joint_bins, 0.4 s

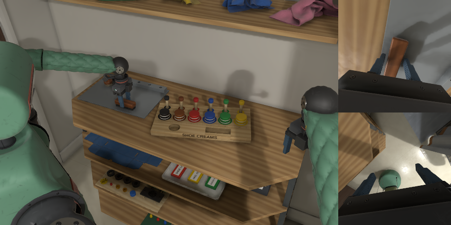R joints 71 48 -52 107 -97 115 -128, 752 -288 1080, 0 0 -100, 0 -100 0, 110. L joints 72 88 -86 110 84 -77 145, 594 623 841, 0 0 -100, 86 52 0, 50. Torso joints 637. Camera 101 -636 1773, 41 68 -61, 84 -54 -5

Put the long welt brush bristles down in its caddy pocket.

128 128 128 128 128 128 128 255 128 128 128 128 128 128 128 68 128
